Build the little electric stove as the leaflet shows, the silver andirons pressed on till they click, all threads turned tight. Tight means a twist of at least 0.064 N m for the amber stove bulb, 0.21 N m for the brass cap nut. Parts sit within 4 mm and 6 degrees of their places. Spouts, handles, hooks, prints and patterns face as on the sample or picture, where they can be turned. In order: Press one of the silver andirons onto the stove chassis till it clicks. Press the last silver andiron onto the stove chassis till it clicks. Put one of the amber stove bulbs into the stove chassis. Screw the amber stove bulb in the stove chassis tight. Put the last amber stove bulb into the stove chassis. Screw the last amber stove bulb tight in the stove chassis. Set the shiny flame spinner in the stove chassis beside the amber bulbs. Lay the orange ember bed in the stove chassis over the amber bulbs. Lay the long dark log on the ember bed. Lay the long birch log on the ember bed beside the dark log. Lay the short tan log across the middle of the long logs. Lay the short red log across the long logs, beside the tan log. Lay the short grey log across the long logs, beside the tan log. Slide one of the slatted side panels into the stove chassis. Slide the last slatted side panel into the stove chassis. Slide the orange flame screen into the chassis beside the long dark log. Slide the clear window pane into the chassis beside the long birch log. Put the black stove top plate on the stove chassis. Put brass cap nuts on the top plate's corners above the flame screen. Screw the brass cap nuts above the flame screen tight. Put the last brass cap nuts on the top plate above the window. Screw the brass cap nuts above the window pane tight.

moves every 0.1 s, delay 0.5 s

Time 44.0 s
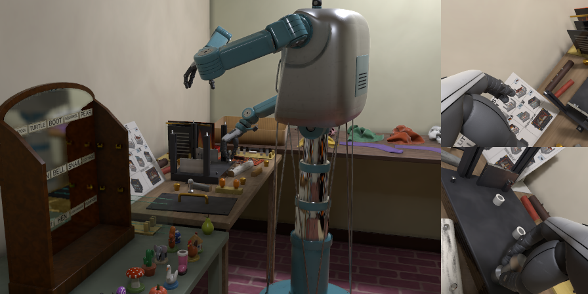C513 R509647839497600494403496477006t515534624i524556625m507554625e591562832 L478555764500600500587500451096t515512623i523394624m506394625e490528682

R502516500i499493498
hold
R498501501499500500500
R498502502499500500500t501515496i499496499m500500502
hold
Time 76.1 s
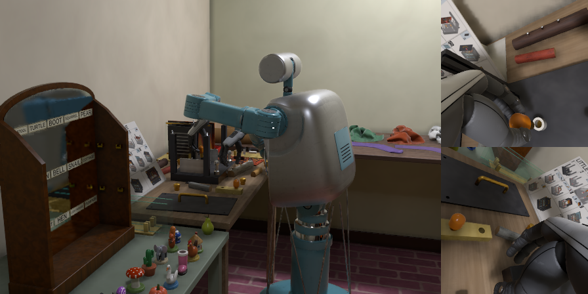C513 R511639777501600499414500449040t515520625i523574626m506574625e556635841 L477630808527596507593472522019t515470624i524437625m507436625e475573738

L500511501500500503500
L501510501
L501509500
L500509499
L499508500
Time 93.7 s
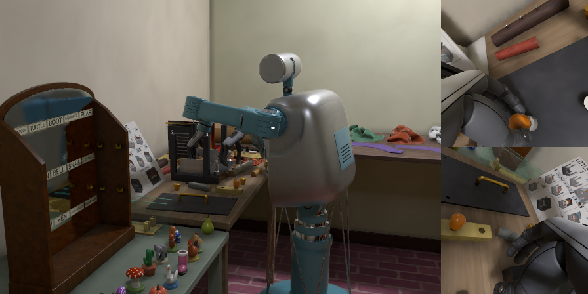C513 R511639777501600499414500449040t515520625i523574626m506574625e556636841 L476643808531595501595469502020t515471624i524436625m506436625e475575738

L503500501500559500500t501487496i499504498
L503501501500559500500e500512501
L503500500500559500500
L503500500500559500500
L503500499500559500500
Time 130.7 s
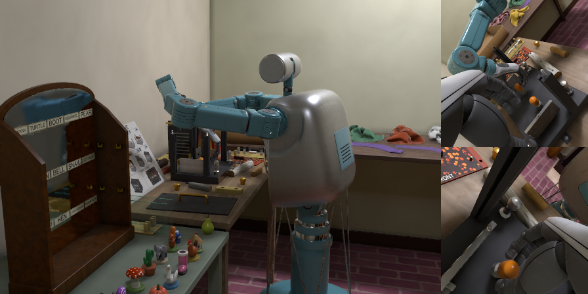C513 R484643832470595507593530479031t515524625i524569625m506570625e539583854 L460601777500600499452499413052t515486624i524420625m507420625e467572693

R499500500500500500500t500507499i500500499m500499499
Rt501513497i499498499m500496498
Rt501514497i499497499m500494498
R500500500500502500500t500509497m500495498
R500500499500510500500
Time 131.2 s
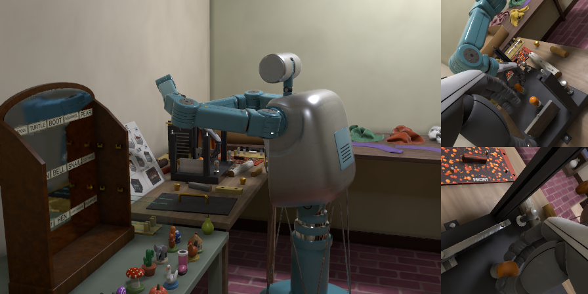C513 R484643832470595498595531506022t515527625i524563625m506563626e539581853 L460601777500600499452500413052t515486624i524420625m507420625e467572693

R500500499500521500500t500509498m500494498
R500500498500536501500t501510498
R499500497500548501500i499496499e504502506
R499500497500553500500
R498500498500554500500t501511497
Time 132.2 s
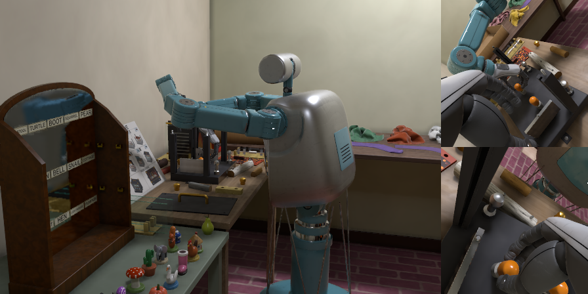C513 R484643832477595520573531438020t516529625i523564625m506564625e540583855 L460601777500600499452500413052t515486624i524420625m507420625e467572693

R497500501500555500500m499493498
R497500502499555500500e512487510
R497500502500555500500
R498500502500555500500
R498500503500555500500
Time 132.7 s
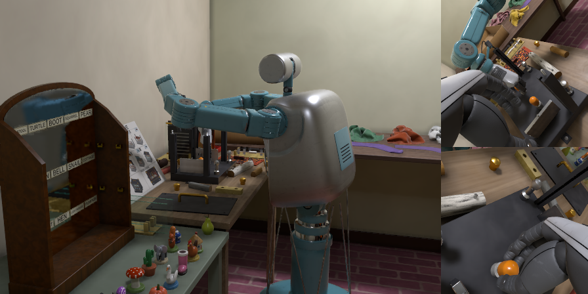C513 R484643832504595531488531406019t516529624i524563625m507564625e547582862 L460601777500600499452500412052t515486624i524420625m507420625e467572693

R499500503500555500500e502483499
R499500503500554500500
R499500503500544500500
R500500502500529500500t501510497i500496499m500495498e498492496
R500500500500506500500t500504500i500499500m500499500
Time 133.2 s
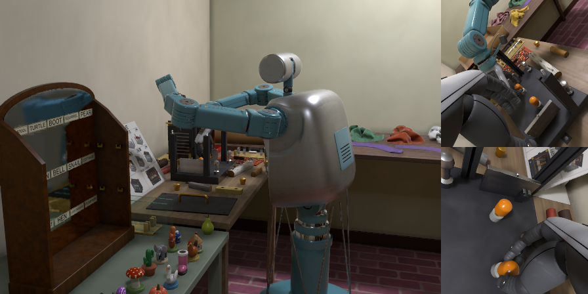C513 R483643832528595514415531457019t516529624i524563625m506563625e553576867 L460601777500600499452500412052t515486624i524420625m507420625e467572693

R499500499500485500500t500499500i500501500m500501500
R500500498499466500500t500499500i500502500m500502500
R500500497499453500500t500499500i500502500m500502500
R501500497500446500500t500498500i500503500m500503500e499513502
R501500497500445500500t500496500i500503500m500504500
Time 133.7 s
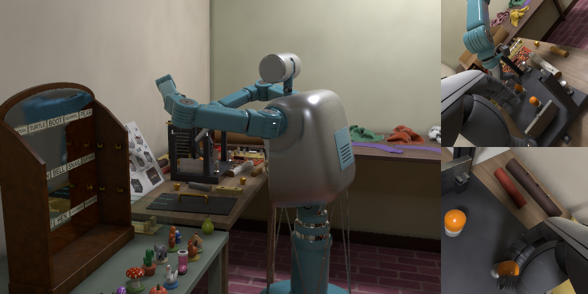C513 R483643832530595492408531524020t516529624i524563625m506563625e553570866 L460601777500600499452500413052t515486624i524420625m507420625e467572693

R501500498500445500500
R502501498500444500500t499498500i500502500m500503500
R503501498501444500500e487511490
R503500499501445500500
R503499499500445500500
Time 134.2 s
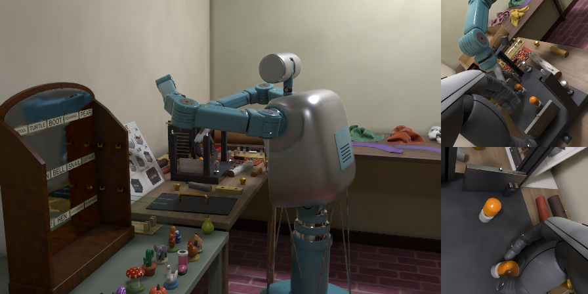C513 R483643832527595513415531458026t516526625i524566625m506566625e553574867 L460601777500600499452499413052t515486624i524420625m507420625e467572693

R503500500500445500500e485505485
R503501501500445500500
R502500502501445500500
R502501502501445500500e488499486
R502500502500445500500
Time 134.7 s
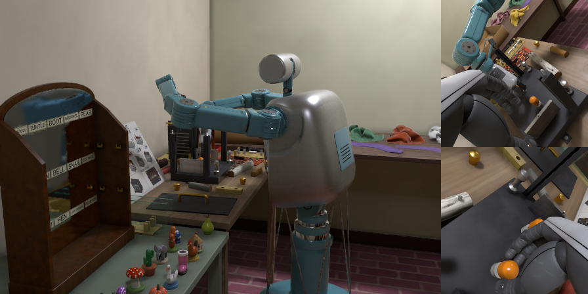C513 R484643832504595531488531406031t515523625i524569625m506570625e548581864 L460601777500600499452499413052t515486624i524420625m507420625e467572693

R502499502500445500500
R501500503500447500500t500505500i500499501m500497500e495495493
R500500502500457500500t500507500i500496501m500495500
R500500502500470500500t500507500i500495500m500495500
R500500501500484500500t500506500i500493500m500495500
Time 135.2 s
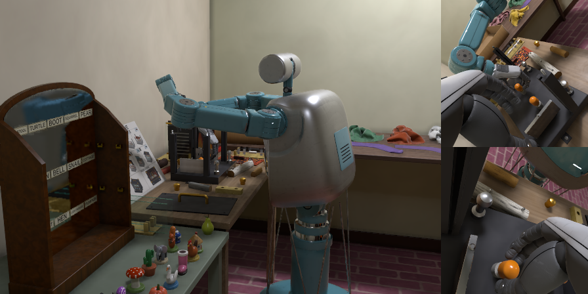C513 R484644832477595520572531438032t515523625i524569625m506570625e541583856 L460601777500600499452499413052t515486624i524420625m507420625e467572693

R500500500500494500500t500500499i500493500m500495500
Rt500504498i500498499m500499499
Rt500510497i499497498m500498498
Rt501516496i499495498m500496498
R500500500500505500500t501516496i499493498m500494498
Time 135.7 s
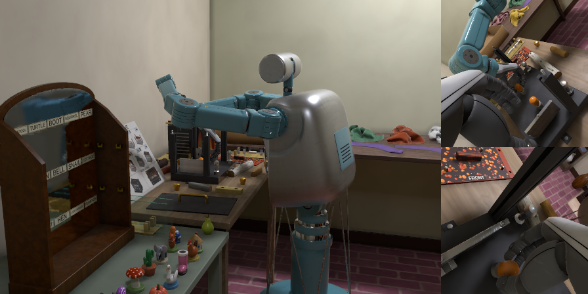C513 R484643832469595499595531504022t515528625i524565626m506565625e539581853 L460601777500600499452500412052t515486624i524420625m507420625e467572693

R500500499500515500500
R500500498500529500500t501514496i498493498
R500500497500542500500e502502503
R499500497500551500500
R499500497500554500500
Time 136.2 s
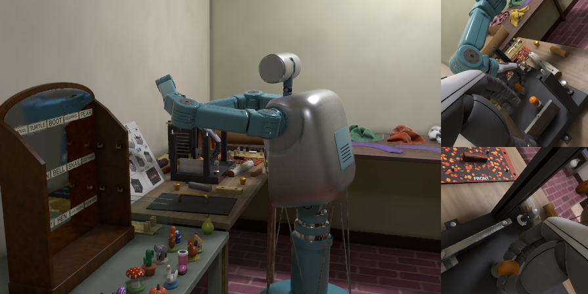C513 R484643832469595498595531505019t516530624i524564626m506564625e539581853 L460601777500600499452500413052t515486624i524420625m507420625e467572693

R498500498500555500500e510501512
R498500498500555500500
R497500498500555500500
R497500499500555500500e515495515
R497500500500555500500
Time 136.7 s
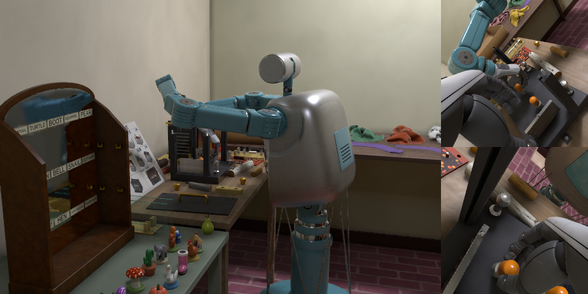C513 R484644832475595518578530446019t516530624i524564626m506564625e540583854 L460601777500600499452500413052t515486624i524420625m507420625e467572693

R497500500500555500500
R497500501500555500500e515490513
R497500501500555500500
R497500502500555500500e511482507
R497500502500555500500
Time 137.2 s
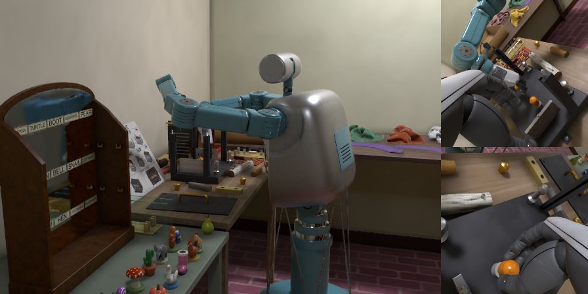C513 R484644832501595531498531405019t516530624i524564626m506564625e546583861 L460601777500600499452500413052t515486624i524420625m507420625e467572693

R498500503500555500500
R498499503500556500500
R499499504501550500500e498484495
R499500503501538500500t507514496e496488494
R500500501500524500500
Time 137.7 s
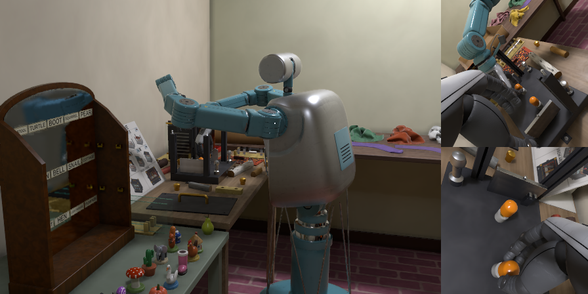C513 R483644832526595516420531449019t514530624i524563625m506564625e552577867 L460601777500600499452500413052t515486624i524420625m507420625e467572693

Rt511514497
hold
hold
R499500499t506507499i499497499m500498499
Rt500500499i500499500m500499500
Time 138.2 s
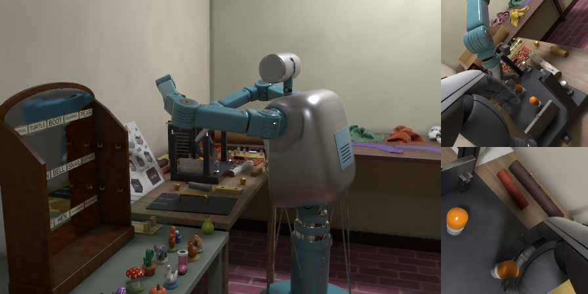C513 R483644832529595492408530524018t509530624i524563625m506563625e553569866 L460601777500600499452500413052t515486624i524420625m507420625e467572693

Rt500499500i500501500m500501500
Rt500499500i500502500m500502500
Rt501499500i500503500m500503500
Rt501498500i500503500m500504500
Rt504496500i500504500m500504500
Rt507496500
Rt505498500
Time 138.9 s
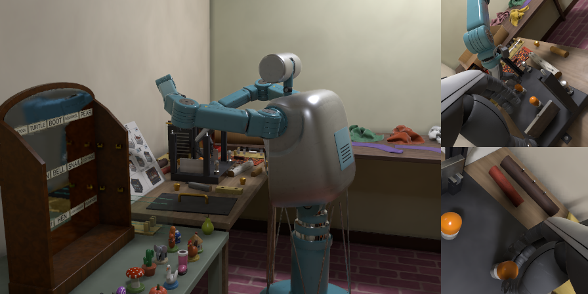C513 R483644832529595491409530528021t508528624i524564625m506564625e553569866 L460601777500600499452500413052t515486624i524420625m507420625e467572693

Rt503500500
R501495500t501497500i500505500m500505500
R501486500
R500473501t501501500i500499500m500500501
R500461501e507480499
R502452503500499500500m500497500e510475499
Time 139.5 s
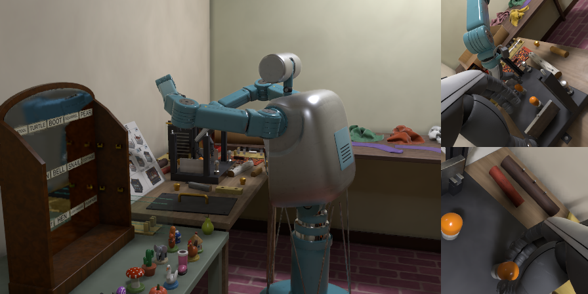C513 R483644832529595490409531528030t514524624i524569625m506569625e552569865 L460601777500600499452500413052t515486624i524420625m507420625e467572693

R505447505501497501500
R508447510501494501500
R512448514501490501500
R518454521501486502500
R525462528502482503500e535493516
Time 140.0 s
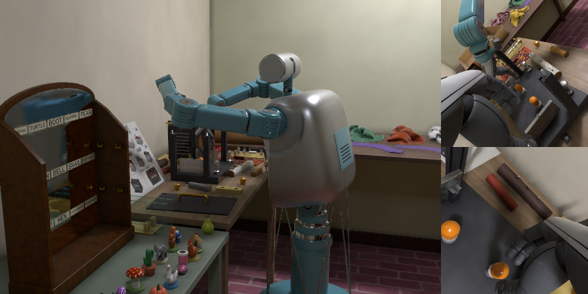C513 R483634832529595490409531528032t515523624i524570625m506571626e554564865 L460601777500600499452500413052t515486624i524420625m507420625e467572693

R530473535502478504500e543500520
R534483539503475505500
R535495541503473505500
R536505541503472505500
R533517537502474505500
